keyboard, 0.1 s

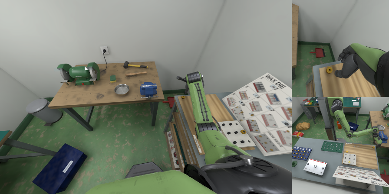R 320 546 518, 1 100 -1, 62 0 79, 37, tips 15 21 124, 24 73 126, 7 73 125, -10 40 66. Base. Camera 648, 0 77 64, 100 0 0

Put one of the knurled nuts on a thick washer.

> f1 x1
